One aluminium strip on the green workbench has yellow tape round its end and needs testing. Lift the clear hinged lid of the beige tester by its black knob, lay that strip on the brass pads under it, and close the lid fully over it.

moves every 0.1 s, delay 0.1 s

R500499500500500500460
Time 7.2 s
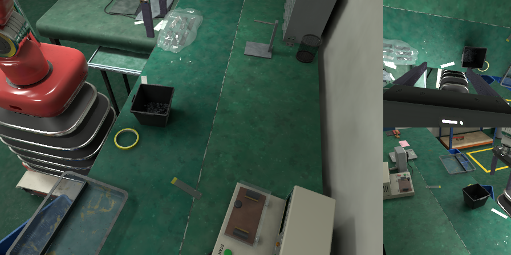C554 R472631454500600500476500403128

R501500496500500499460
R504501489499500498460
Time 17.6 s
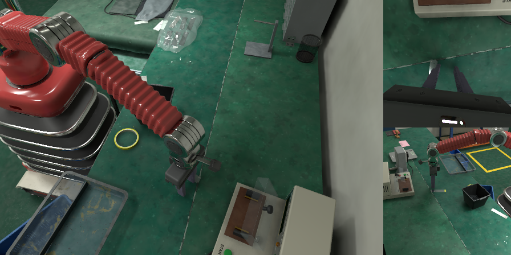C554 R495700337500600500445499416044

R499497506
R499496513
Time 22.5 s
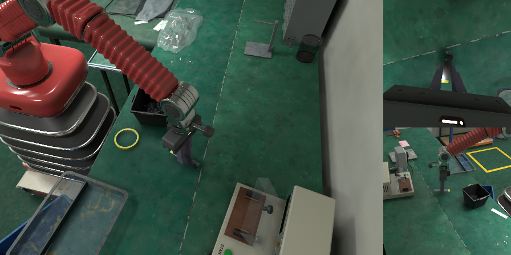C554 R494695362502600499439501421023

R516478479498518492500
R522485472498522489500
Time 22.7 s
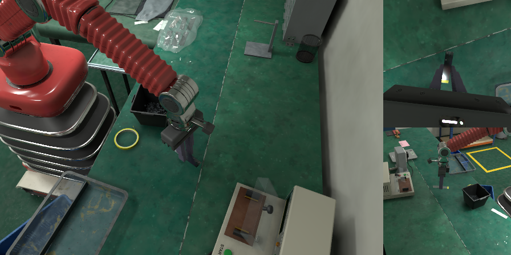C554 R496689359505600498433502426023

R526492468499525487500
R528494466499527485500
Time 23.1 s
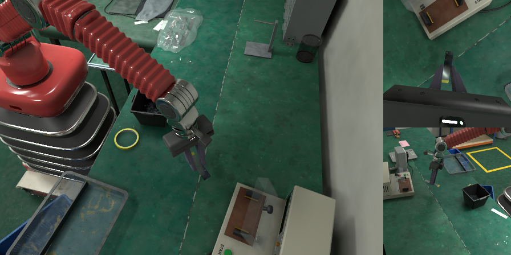C554 R506684346520598492412515455023

R528495465503525483500
R528494465504525483500
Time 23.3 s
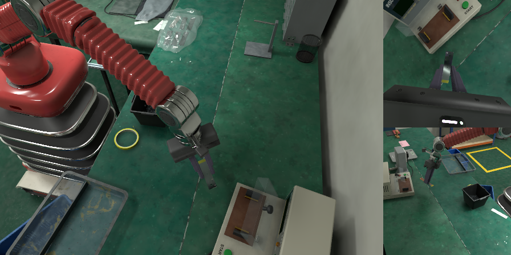C554 R513684339529595488407525473023

R529494465505525483500
R529496466506524483500
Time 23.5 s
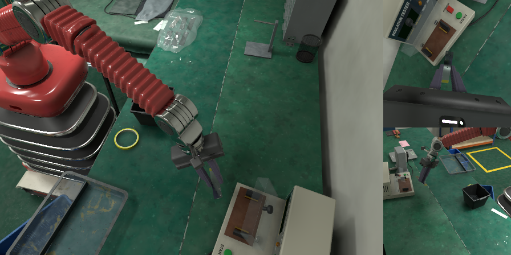C554 R519683331538591485407537491023

R527499470506521484500
R525502474505517486500
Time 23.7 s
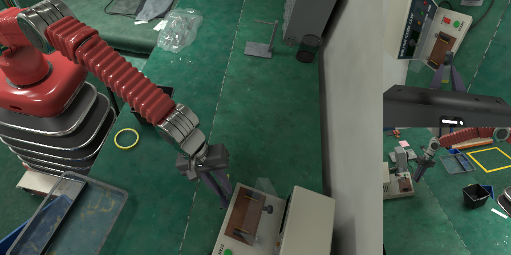C554 R525682324545587482413548510023

R522506480504513489500
R518509487503508492500
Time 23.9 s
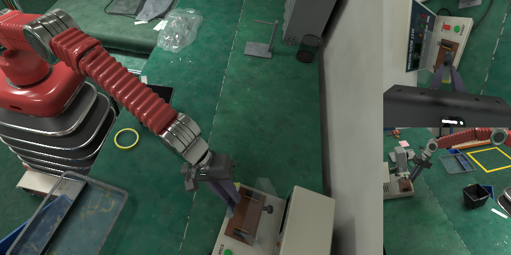C554 R530683318551583479420555523023

R512508493502504495500
R507505497
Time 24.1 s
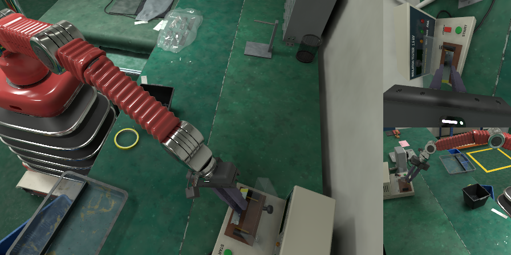C554 R534685315555581477425559530023

R503501499500501499500
R501500500
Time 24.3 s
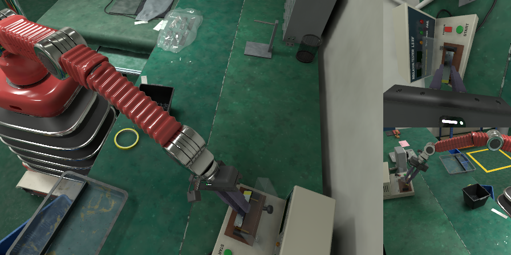C554 R536686314556580477427560531023

hold
hold
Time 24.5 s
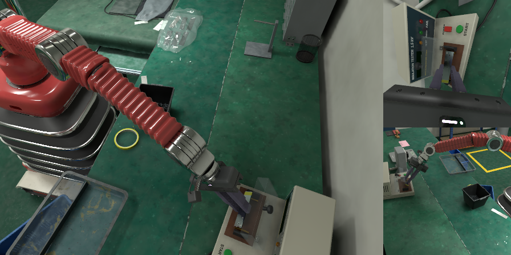C554 R536687314556579477427561532023

hold
R500500500499500500500
R501502499
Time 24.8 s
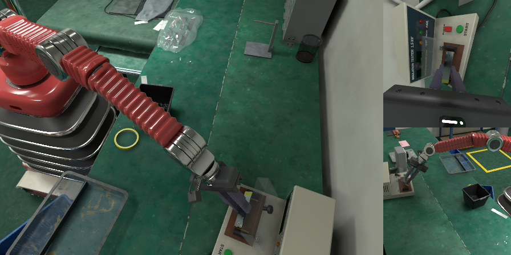C554 R536687314556579477427561532023

R502504498499500500500
R503505498
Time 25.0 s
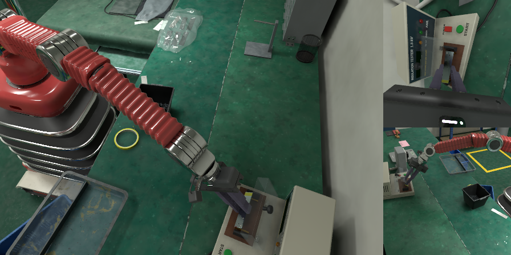C554 R537688314556579476427561531023

R503504499
R502501499
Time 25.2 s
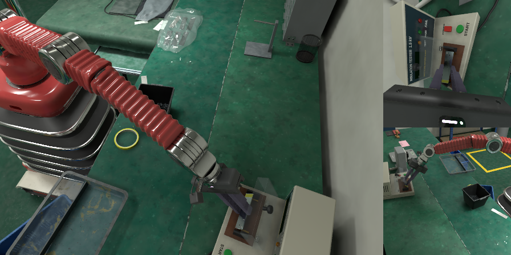C554 R537689314556579476427561531023

R501500499
R501501499500500500510
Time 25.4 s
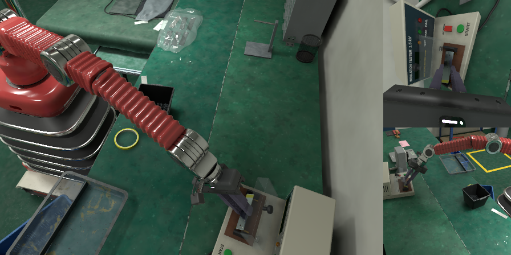C554 R538689314556579476427561531023

R500500500500500500507
hold
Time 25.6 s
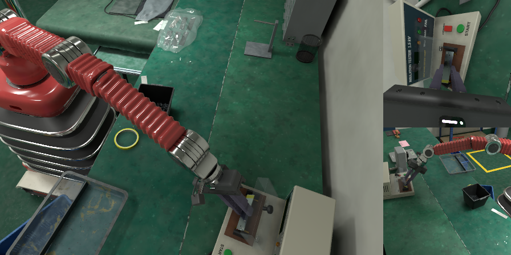C554 R538690313556579476427561531023

R500497500
hold
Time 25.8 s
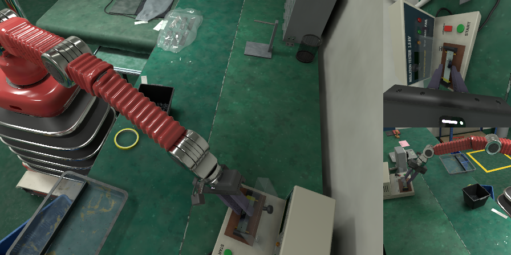C554 R538690313556579476427561531033

hold
hold
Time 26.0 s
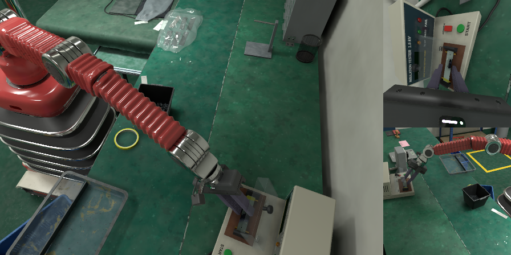C554 R538690313556579476427561531030

hold
R498496501
R495492502
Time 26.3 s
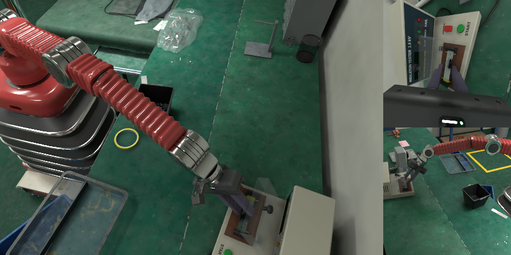C554 R538690313556579476427561531030

R491486503499499500500
R488482505498497500500
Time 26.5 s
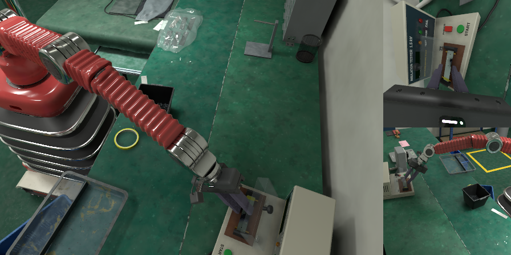C554 R537688314556579476427561531030

R487478506494493501500
R487477505490488502500
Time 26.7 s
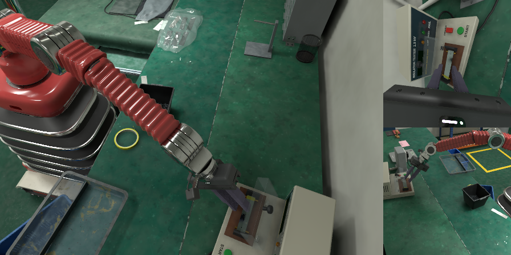C554 R534684315557578475426562527030

R489478505486483502500
R490478504483480503500
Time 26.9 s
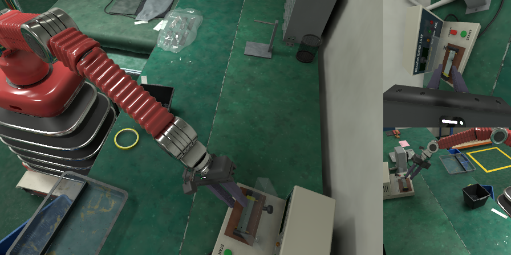C554 R532679316558577474423563513030

R491478504481479503500
R492478503481479503504
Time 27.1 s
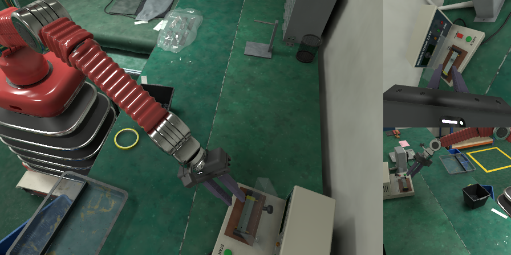C554 R530675317561575473422562493030

R494481502480479503500
R498482500479480504500
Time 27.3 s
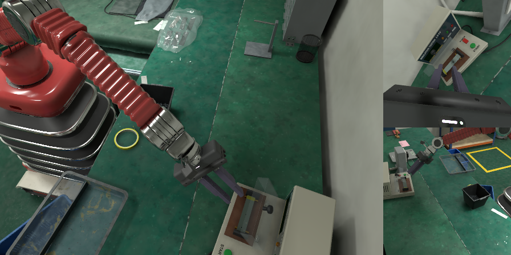C554 R528671317564572473423558472030

R505485498479480504500
R511487496479480504500
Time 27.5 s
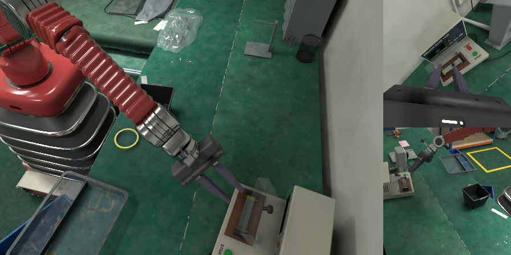C554 R528667317566570471427549453034

R516490493479481503500
R519490491478481503500
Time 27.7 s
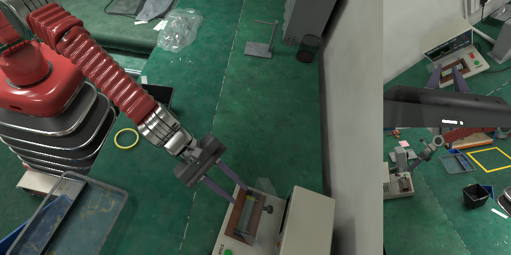C554 R531665316568567471434539435034

R521492491478482504500
R520494492479484504500
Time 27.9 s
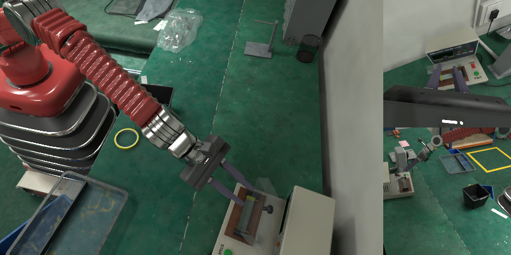C554 R536663314571564470443526422034

R519497493482487503500
R516500493486489501500
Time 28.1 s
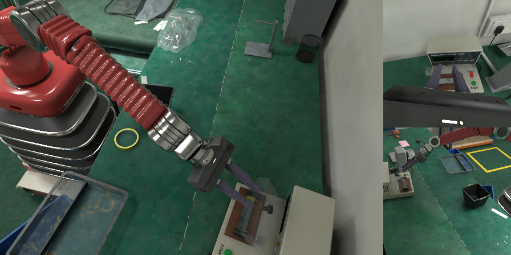C554 R540663312572562469452512413034

R511503495491493501500
R506503497495497500500
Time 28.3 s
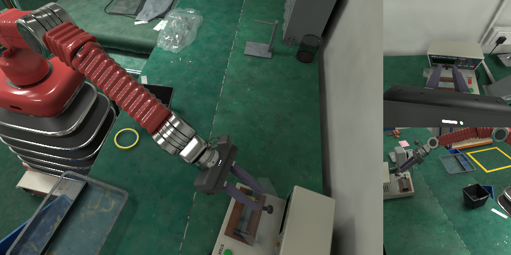C554 R543664311574560469459503409034

R504500499498499500500
hold
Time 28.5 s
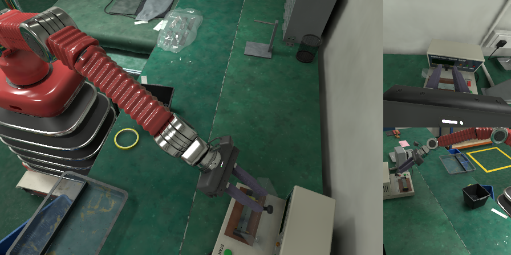C554 R544664311574559468460500408034

hold
hold
